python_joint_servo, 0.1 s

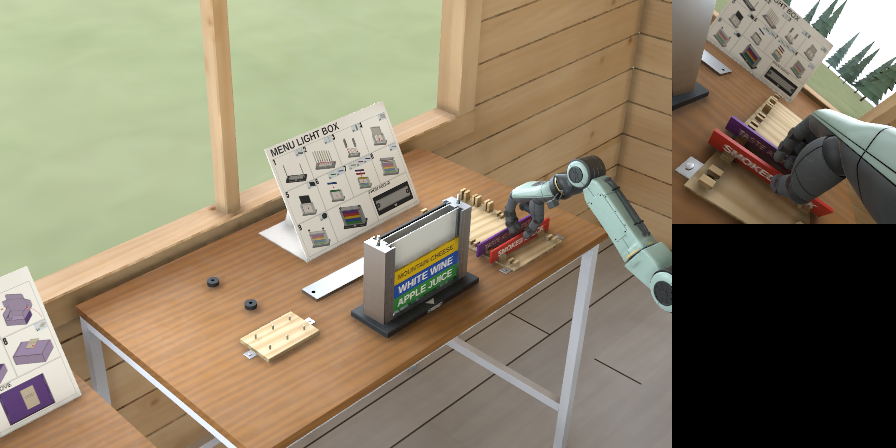R joints 85 11 111 8 -79 -9, 179 -559 57, 3 -11 -99, 27 -96 11, 19, tips 19 38 149, 31 75 150, 8 76 150, -13 49 79. Torso joints 652. Base. Camera 1550 1085 1344, -39 -76 -52, -89 46 -1
arm.servo_j([1.480, 0.190, 1.933, 0.134, -1.378, -0.162])
arm.gripper.move(0.019)
arm.move_thumb(0.019, 0.038, 0.149)
arm.move_index(0.031, 0.075, 0.150)
arm.move_middle(0.008, 0.076, 0.150)
arm.move_ring(-0.013, 0.049, 0.079)
torso.move(0.652)
base.move(0.000, 0.000, 0.000)

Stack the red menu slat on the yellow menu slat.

arm.servo_j([1.478, 0.173, 1.912, 0.131, -1.332, -0.169])
arm.gripper.move(0.010)
arm.move_thumb(0.019, 0.043, 0.149)
arm.move_index(0.031, 0.069, 0.150)
arm.move_middle(0.008, 0.071, 0.150)
